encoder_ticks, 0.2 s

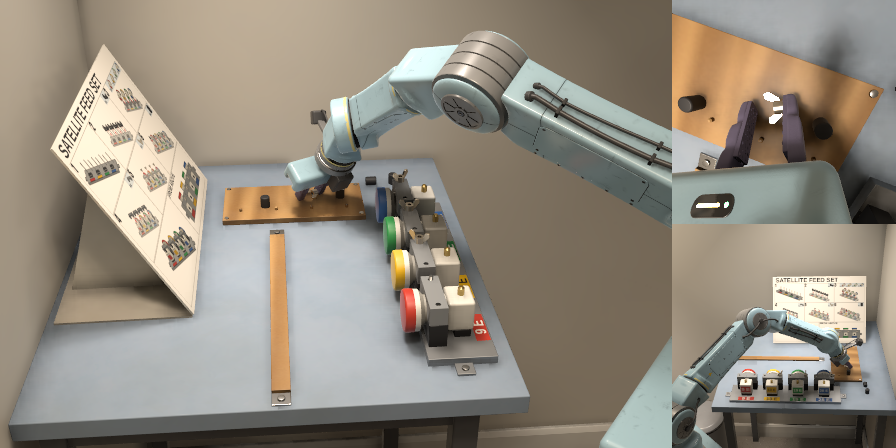R joints -12 66 -33 68 43 26 156, 811 -82 25, 54 -17 -82, -32 -95 -1, 28. Torso joints 512. Base. Camera -3 929 692, 53 -69 -49, -80 -61 -1
1915,2800,1668,2822,2537,2344,3822,28,512,0,0,2048

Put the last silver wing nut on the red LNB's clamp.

1915,2800,1668,2823,2536,2344,3822,0,512,0,0,2048
